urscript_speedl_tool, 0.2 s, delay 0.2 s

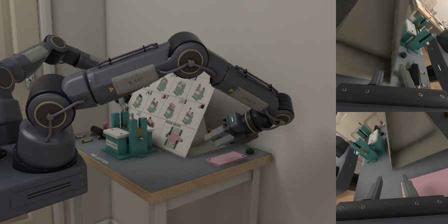R 141 347 1093, -73 53 43, 68 50 53, 44. L -159 346 1477, 25 54 -81, -69 -49 -53, 32. Base. Camera 422, 0 23 97, 100 -1 0

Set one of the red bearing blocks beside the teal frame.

speedl(in_tool([0.000, 0.000, 0.000, 0.00, 0.00, 0.00]), a=5) # right
rq_move(154) # right
speedl(in_tool([0.001, -0.003, -0.003, 0.00, 0.00, 0.00]), a=5) # left
rq_move(194) # left
set_base([0.000, 0.000, 0.00])
